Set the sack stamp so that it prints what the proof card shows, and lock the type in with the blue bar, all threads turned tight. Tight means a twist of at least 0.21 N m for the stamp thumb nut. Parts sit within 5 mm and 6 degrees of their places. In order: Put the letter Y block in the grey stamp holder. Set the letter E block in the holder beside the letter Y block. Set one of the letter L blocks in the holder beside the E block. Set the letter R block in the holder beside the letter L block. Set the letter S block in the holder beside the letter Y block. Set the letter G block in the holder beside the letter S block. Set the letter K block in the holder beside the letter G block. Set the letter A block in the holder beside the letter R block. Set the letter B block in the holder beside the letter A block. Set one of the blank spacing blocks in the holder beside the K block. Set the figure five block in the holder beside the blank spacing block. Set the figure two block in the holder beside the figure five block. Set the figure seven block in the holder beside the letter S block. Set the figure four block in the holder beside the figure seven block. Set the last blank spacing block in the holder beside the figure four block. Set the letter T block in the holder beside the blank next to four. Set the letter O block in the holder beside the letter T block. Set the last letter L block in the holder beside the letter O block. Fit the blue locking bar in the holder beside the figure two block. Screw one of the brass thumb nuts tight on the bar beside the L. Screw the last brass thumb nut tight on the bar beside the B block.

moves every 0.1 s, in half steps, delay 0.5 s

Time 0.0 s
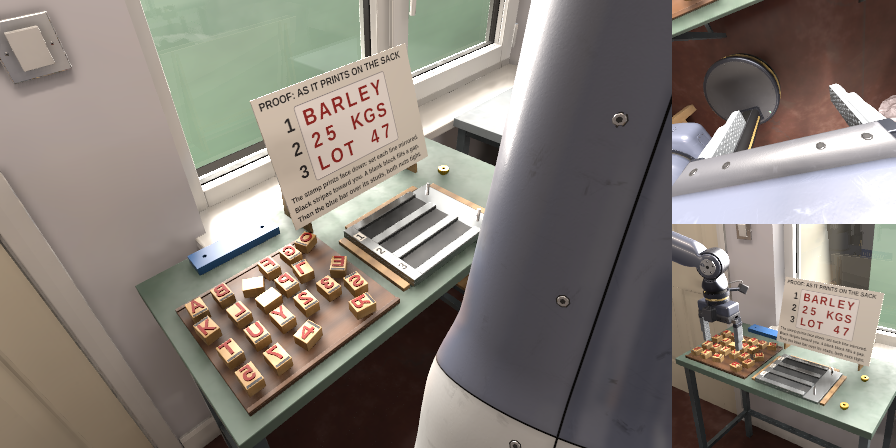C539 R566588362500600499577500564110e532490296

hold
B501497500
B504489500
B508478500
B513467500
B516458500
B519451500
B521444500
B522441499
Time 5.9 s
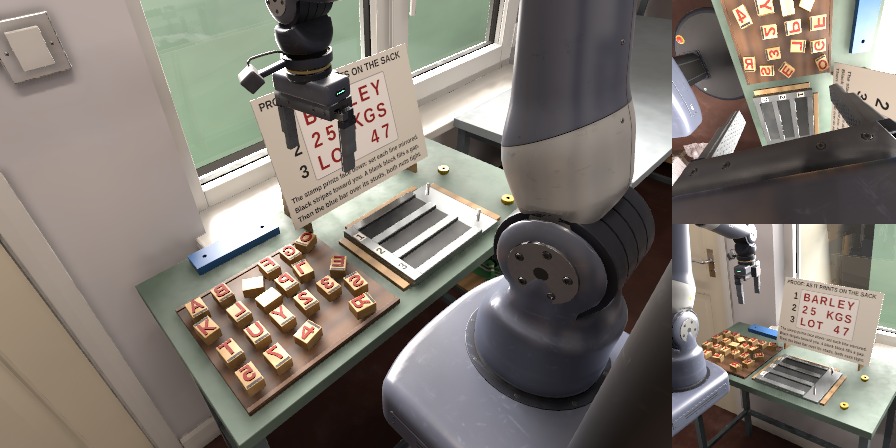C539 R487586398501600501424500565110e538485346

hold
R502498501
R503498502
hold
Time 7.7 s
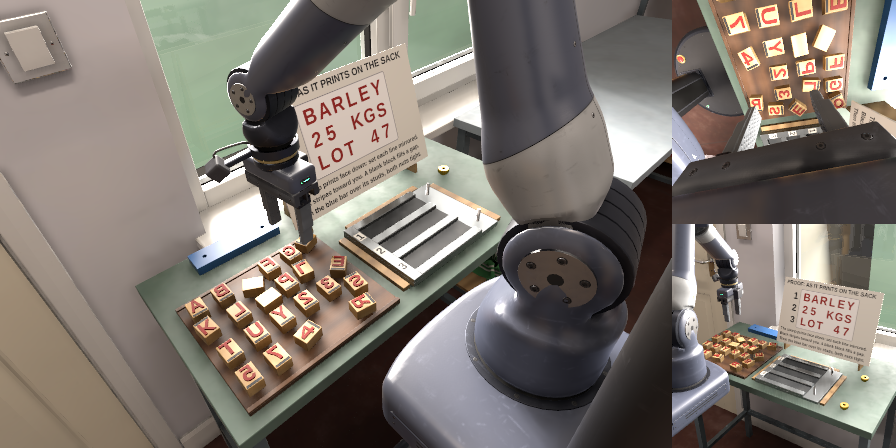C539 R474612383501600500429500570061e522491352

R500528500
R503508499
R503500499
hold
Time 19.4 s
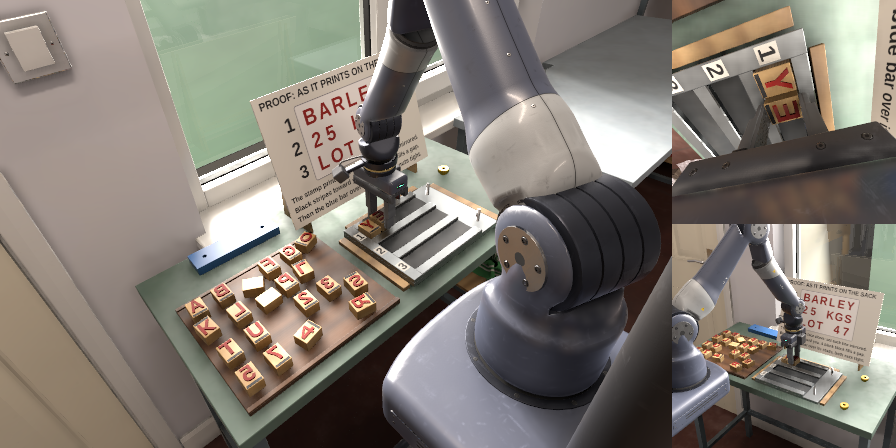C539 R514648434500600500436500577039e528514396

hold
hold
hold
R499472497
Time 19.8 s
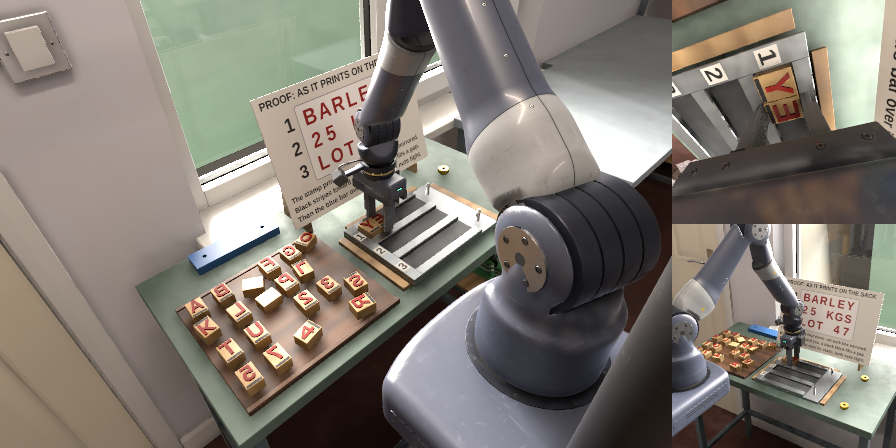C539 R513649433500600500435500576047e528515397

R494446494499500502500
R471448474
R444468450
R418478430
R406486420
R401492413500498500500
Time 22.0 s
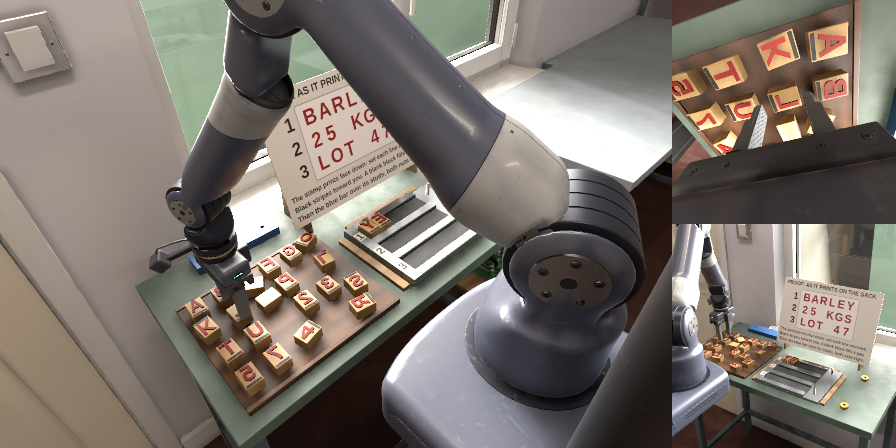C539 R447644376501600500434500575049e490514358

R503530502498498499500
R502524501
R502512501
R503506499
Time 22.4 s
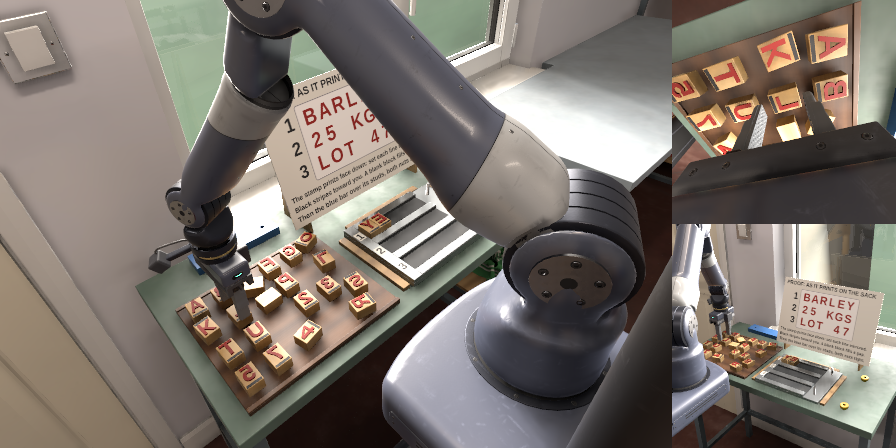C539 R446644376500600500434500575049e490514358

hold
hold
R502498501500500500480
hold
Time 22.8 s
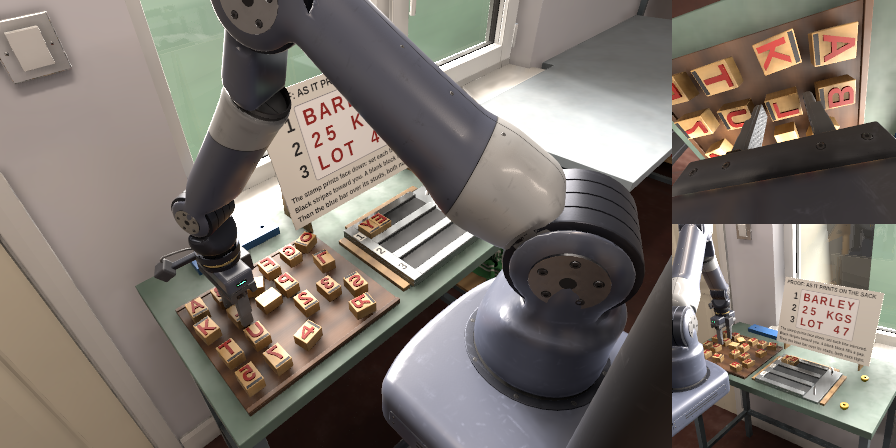C539 R447649377500600499433501574049e487518360

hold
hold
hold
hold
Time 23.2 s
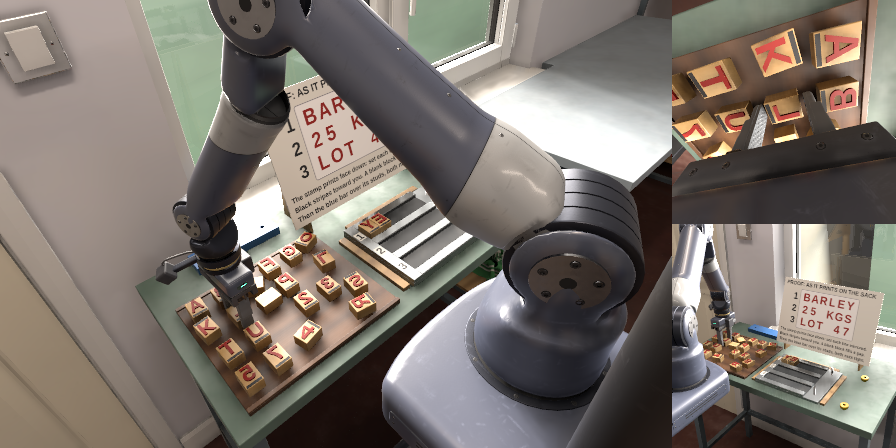C539 R447650377500600499433501574049e486519360

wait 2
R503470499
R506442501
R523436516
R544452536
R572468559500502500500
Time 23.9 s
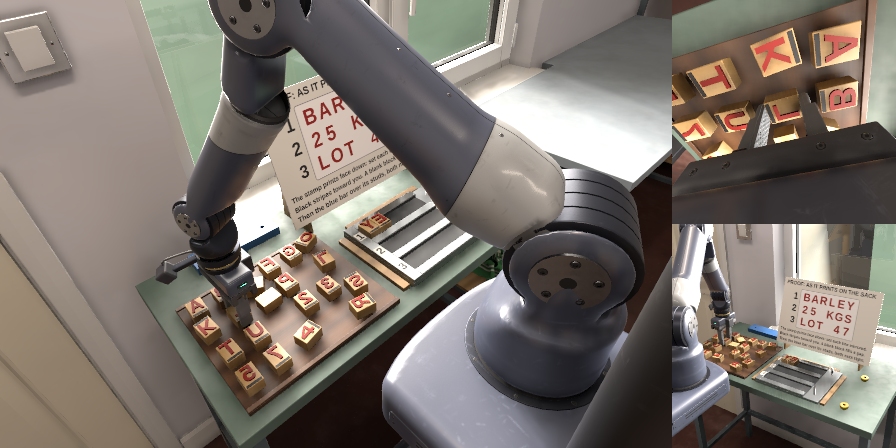C539 R447650377500600499433501574039e486519360

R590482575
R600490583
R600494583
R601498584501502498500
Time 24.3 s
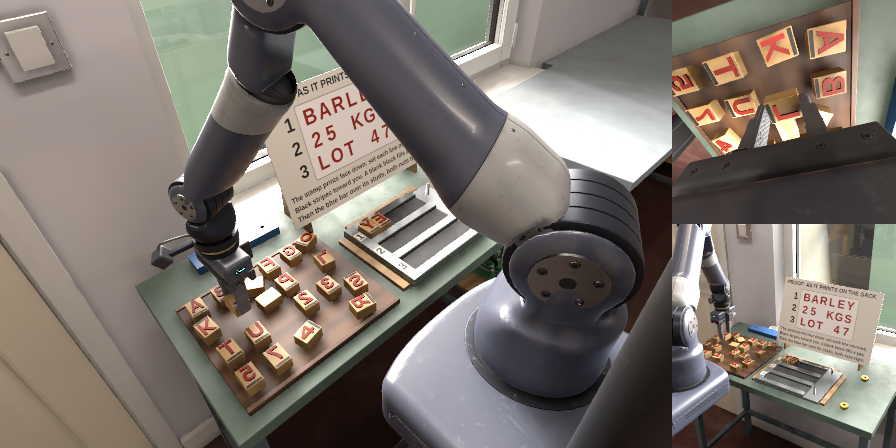C539 R448641378500600499433501574039e492512359

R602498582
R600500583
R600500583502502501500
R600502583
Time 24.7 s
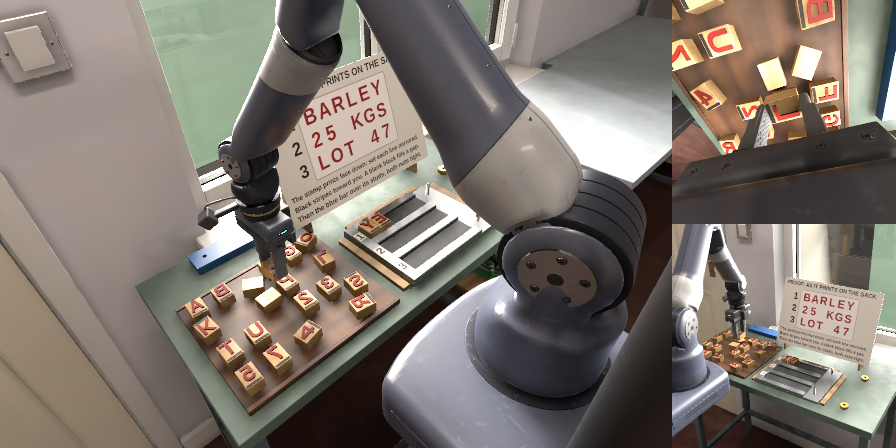C539 R466637393500600499434501575039e503506367

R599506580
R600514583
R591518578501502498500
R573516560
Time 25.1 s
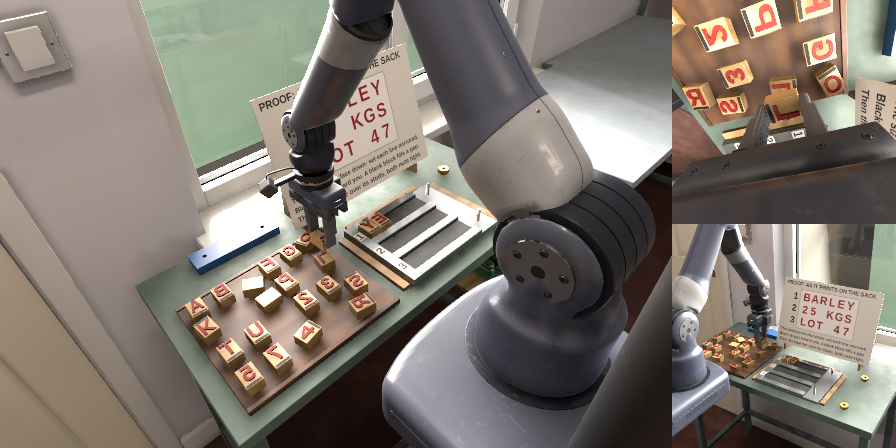C539 R487636411500600499434501575039e515505378

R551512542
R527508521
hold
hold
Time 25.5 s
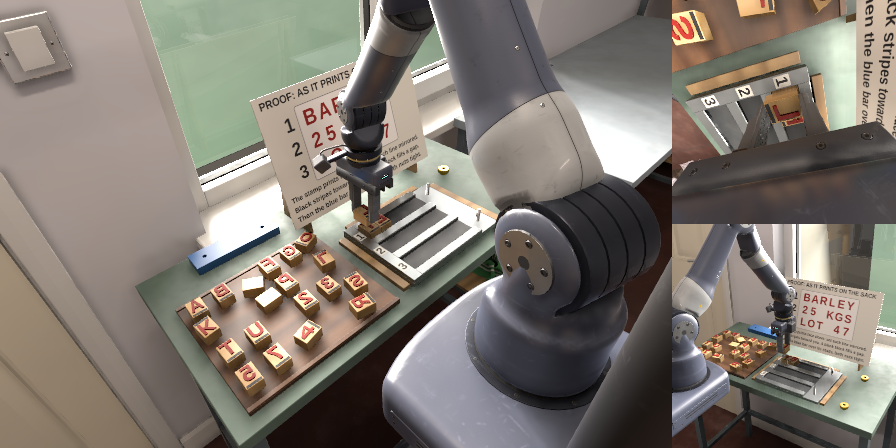C539 R508638429499600499435500576039e528507388

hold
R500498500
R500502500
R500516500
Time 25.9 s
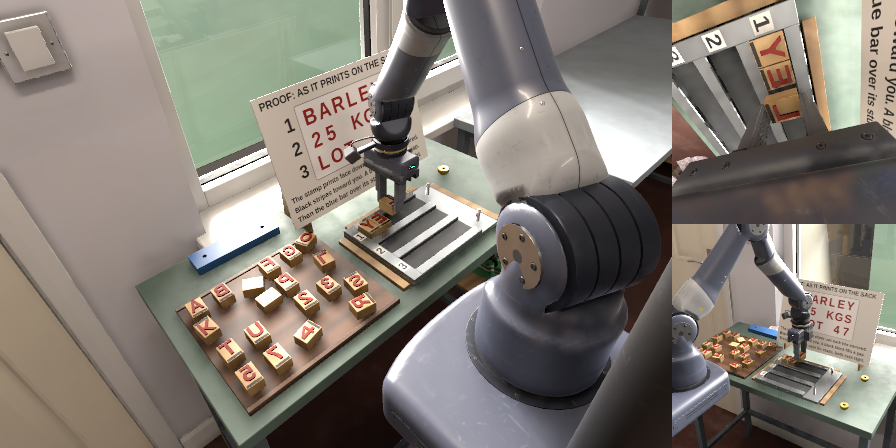C539 R520641438500600499436500576039e534511395

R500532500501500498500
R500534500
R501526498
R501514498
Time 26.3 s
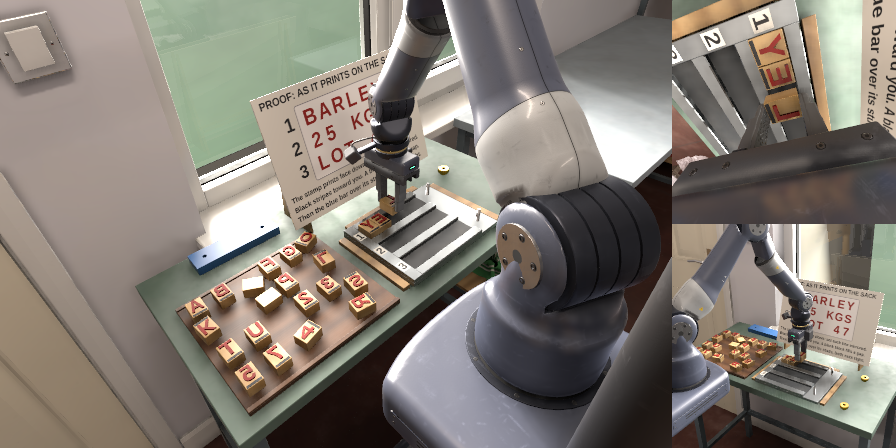C539 R520641438500600499436500577039e534511395

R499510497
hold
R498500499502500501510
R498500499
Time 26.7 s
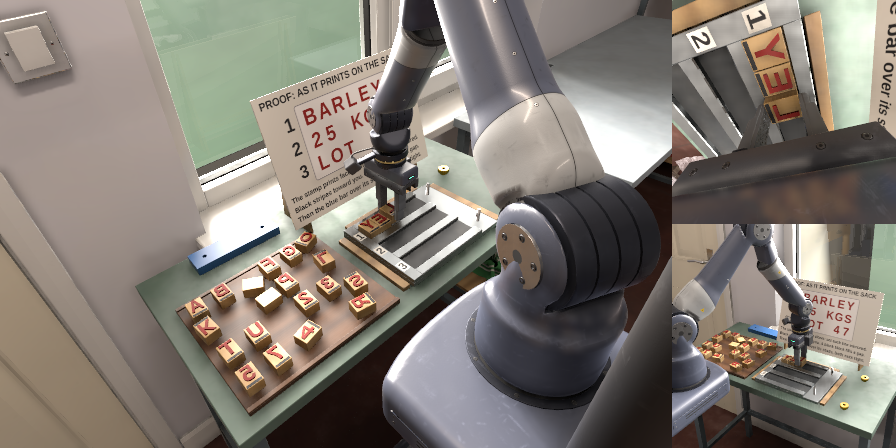C539 R520647438501600499436501576039e533515398

hold
hold
R501498498
hold
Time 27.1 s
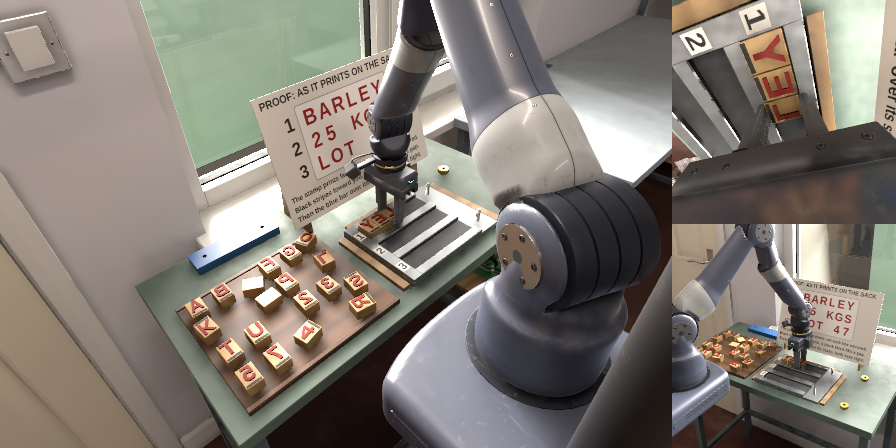C539 R519649438501600500436501576040e532517399

hold
R501474498
R500450493498498499500
R492450470498482499500
R484466444500462500500
R476476416500444500500
R469484395500432500500
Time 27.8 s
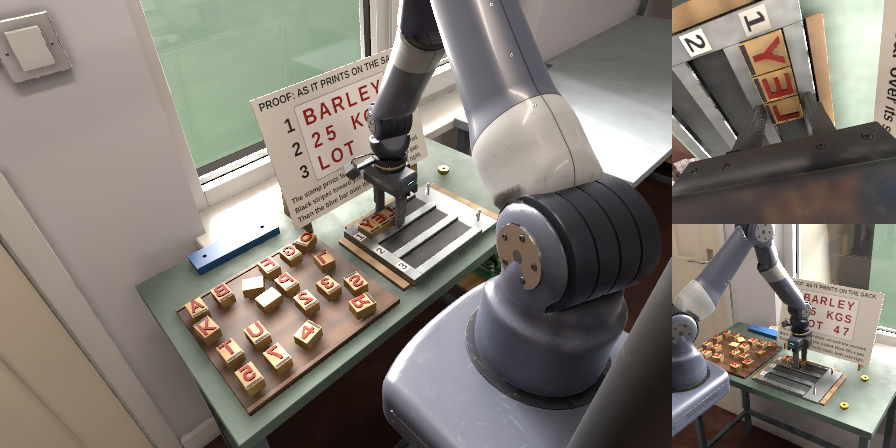C539 R519649438500600500436500576049e532515398

R468492390500428500500
R467496387500424500500
R468500390500426500500
R469506388499426502500
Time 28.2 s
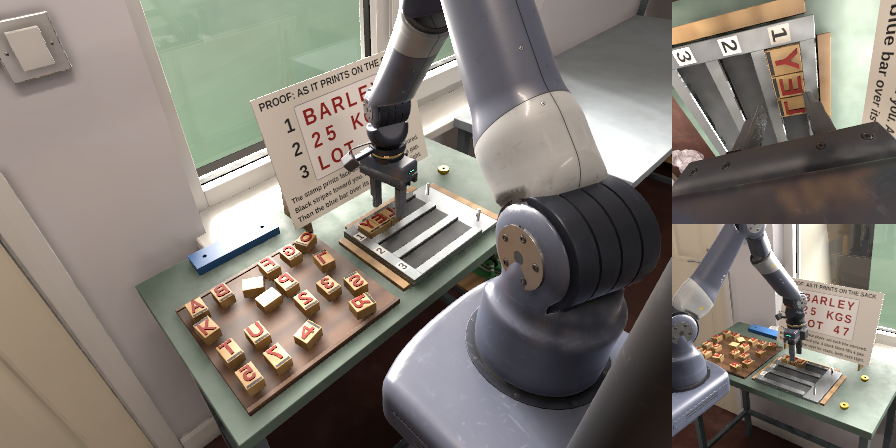C539 R517640432501600500426501567049e532509391

R468516390497428501500
R470524398498432499500
R477526418500446500500
R484522444499464502500
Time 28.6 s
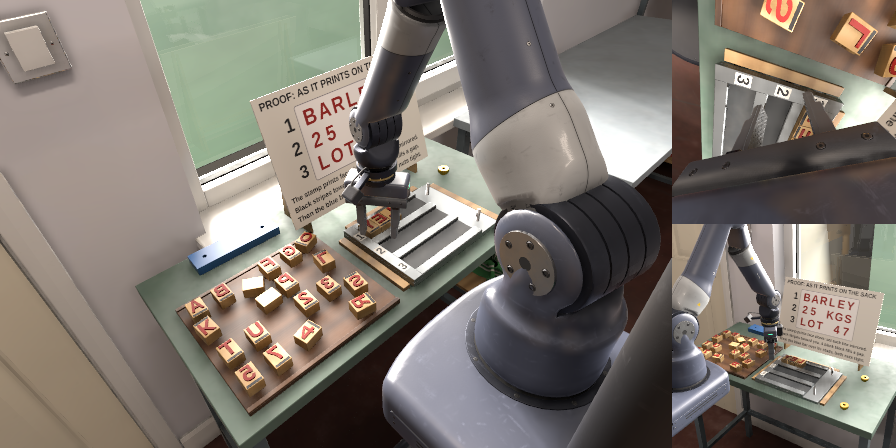C539 R511638409501600501402501519049e527501380

R493512473499482502500
hold
hold
hold
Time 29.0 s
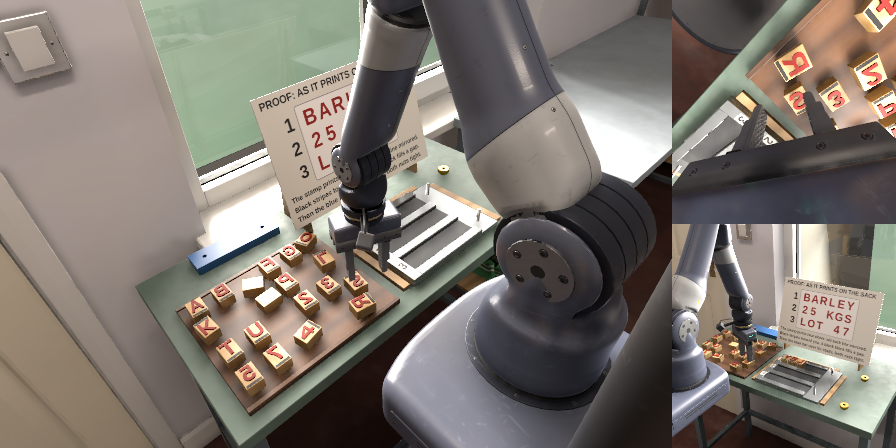C539 R503641384501600501408501461049e515501370

R501514498498500499500
R500526496
R500528496
R501522498499500502500
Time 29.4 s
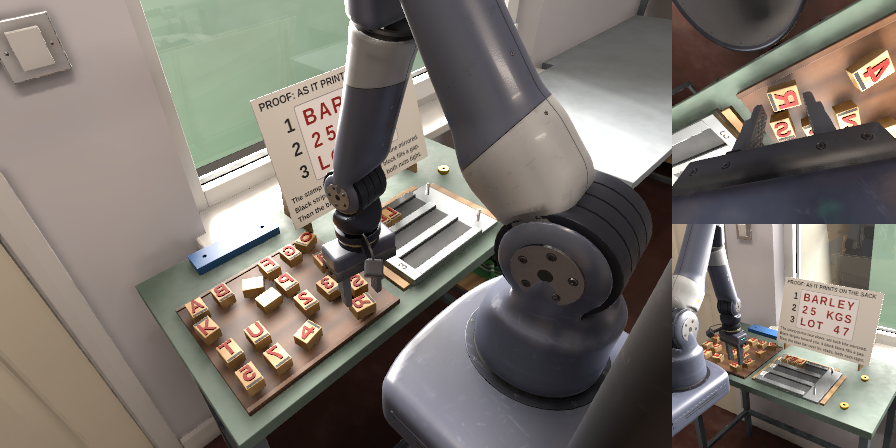C539 R502644378500600501413501450049e512502369

R500514500
hold
R502502501
R503500499500500500480
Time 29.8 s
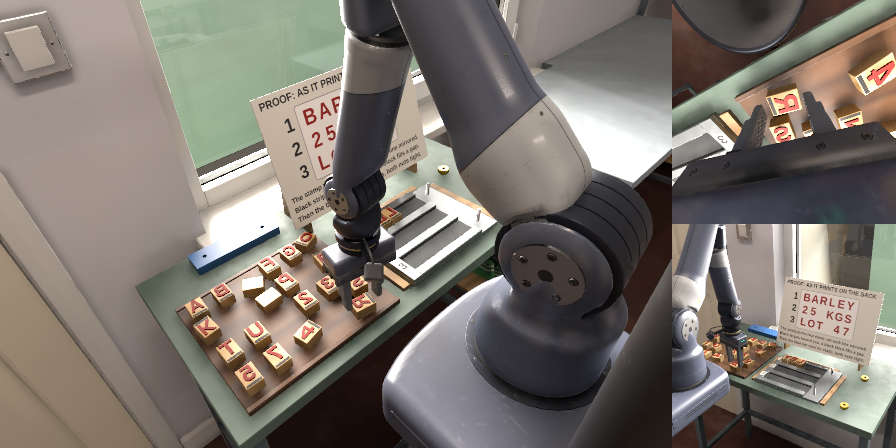C539 R502647378501600500413501450049e510504371

hold
hold
hold
hold
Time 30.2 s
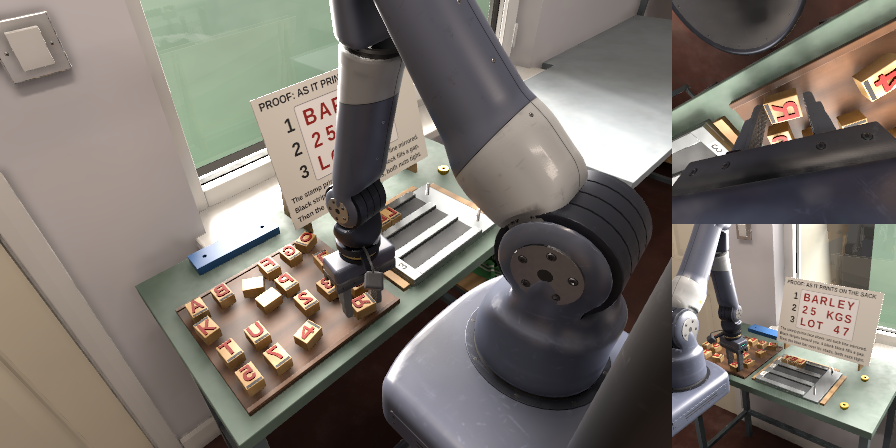C539 R502650378500600499413500450049e507507373

hold
R500470500
R502440504500502500500
R511438528500516500500
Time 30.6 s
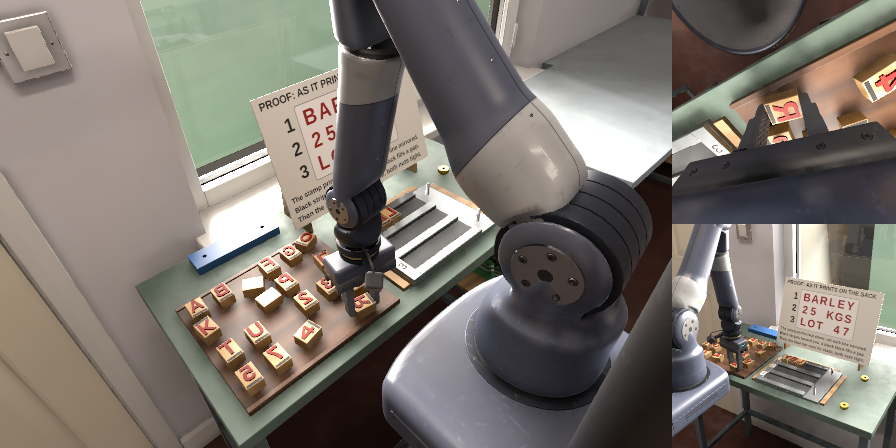C539 R502650378500600499413500450039e507507373

R524452557500534500500
R534468591500554500500
R543482612500568500500
R547492624500576500500
R546498621501576498500
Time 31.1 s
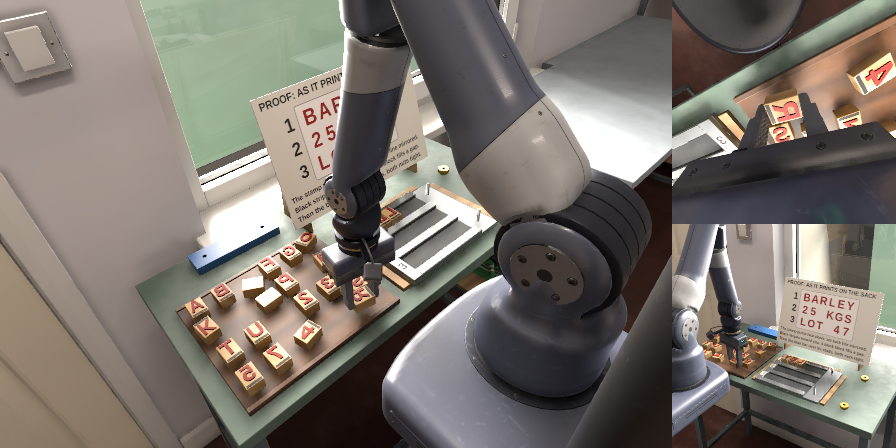C539 R502642379500600500412500452039e515500368

R545500623501576498500
R545502623501574498500
R545510623501574498500
R542518613501570498500
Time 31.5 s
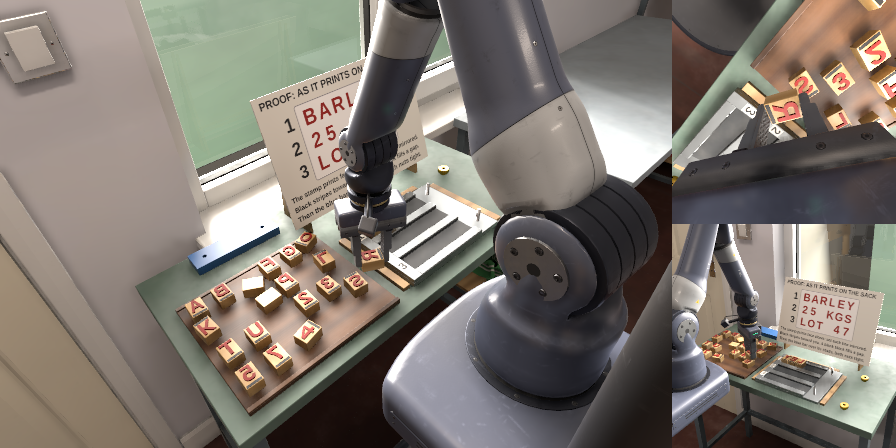C539 R509636399499600499400499493039e527499376

R534520588503556499500
R522516560502538501500
R512510531502520501500
R504504509
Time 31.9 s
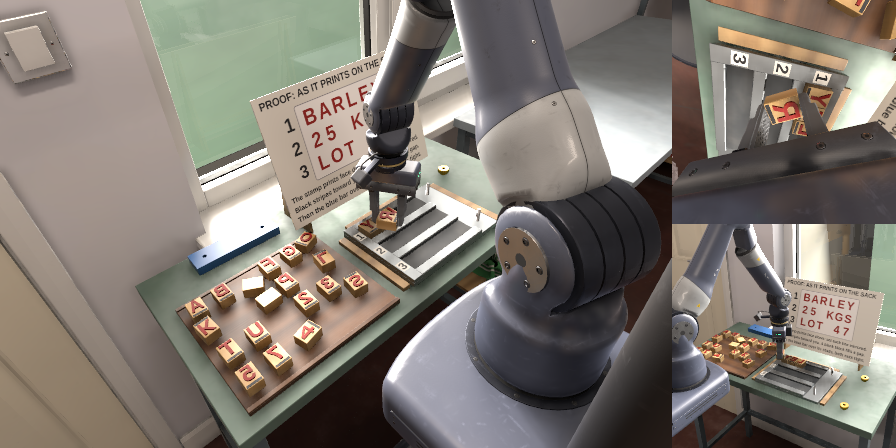C539 R518636422500600499409500542039e533503385

hold
hold
hold
hold
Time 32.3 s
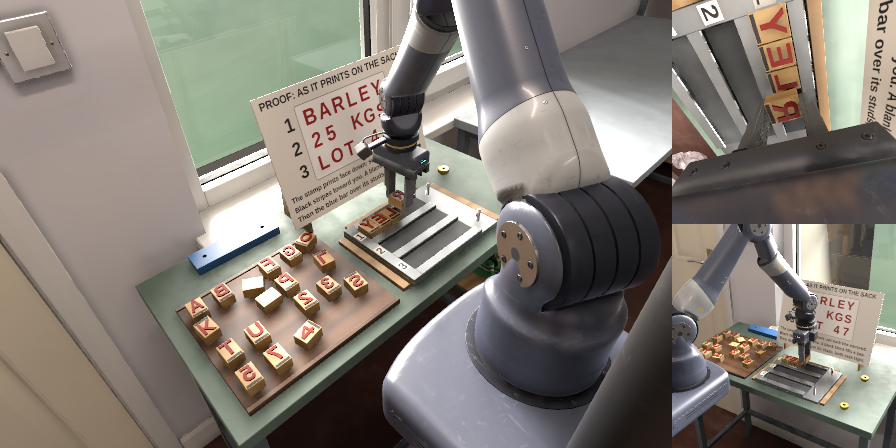C539 R525640442499600499434500575039e537512396

R499498497
hold
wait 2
R501518498
R501534498499498497500
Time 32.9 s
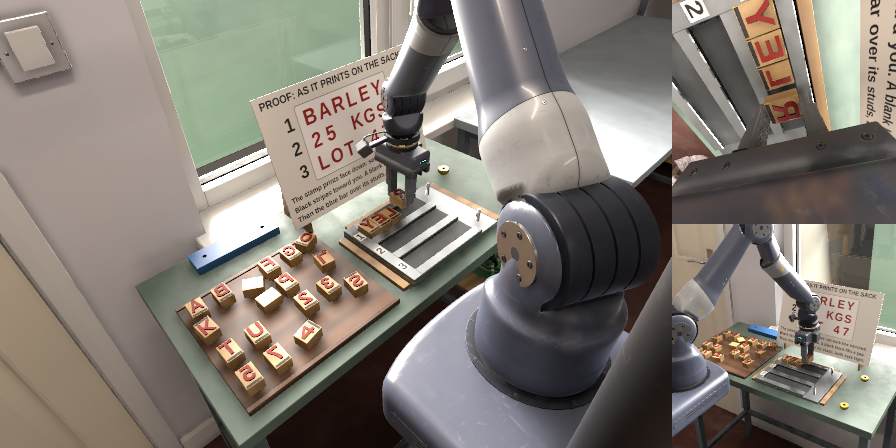C539 R525641443499600500436500577039e537512397

R501536498
R500524500
R499518497
R498510496
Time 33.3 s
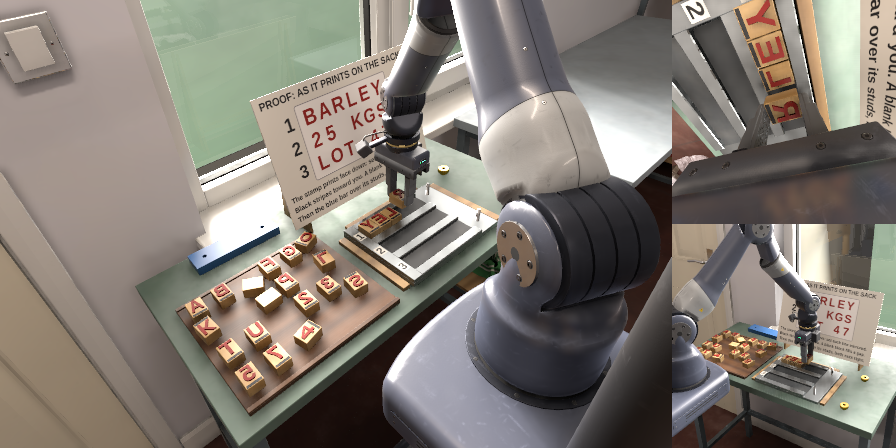C539 R525642443499600500436500577039e537513397

R498504496
R498500496500500500510
R499500497
hold
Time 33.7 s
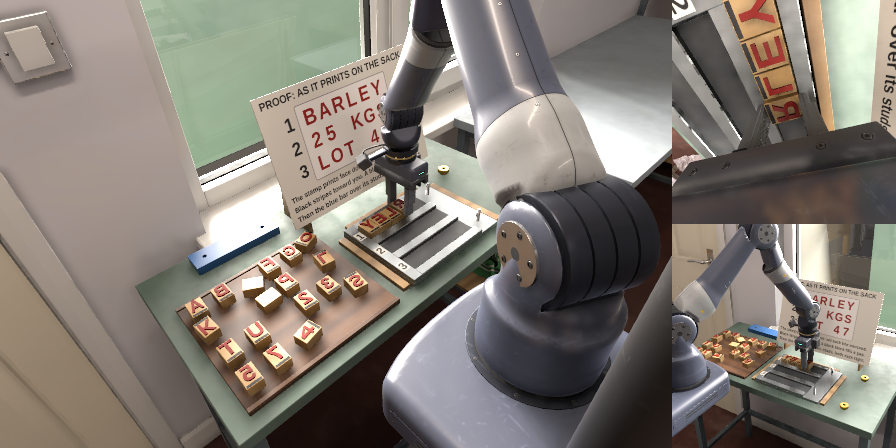C539 R525648443501600499436501577039e536517401

hold
hold
hold
R501472498502500501500
